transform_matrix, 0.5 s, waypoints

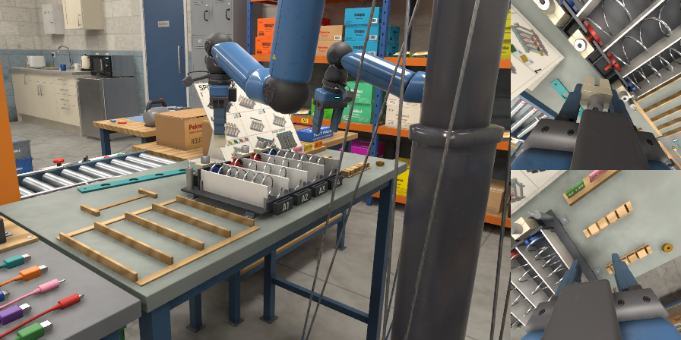R 384 -90 991, 22 -1 -97, 0 -100 1, 58. L 448 235 1006, 0 1 -100, -87 50 0, 49. Base. Camera -633 744 1219, 83 -48 -27, -50 -87 1
right matrix: 0.975 0.003 0.223 0.384 0.005 -1.000 -0.008 -0.090 0.223 0.009 -0.975 0.991; gripper: 0.058
left matrix: -0.498 -0.867 -0.001 0.448 -0.867 0.498 0.008 0.235 -0.007 0.005 -1.000 1.006; gripper: 0.049
base: 0.000 0.000 0.000

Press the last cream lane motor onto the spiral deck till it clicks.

right matrix: 0.975 0.005 0.223 0.384 0.005 -1.000 -0.001 -0.091 0.223 0.002 -0.975 0.991
left matrix: -0.900 -0.436 0.003 0.425 -0.436 0.900 0.008 0.230 -0.006 0.006 -1.000 0.987; gripper: 0.040
base: 0.001 0.000 0.000
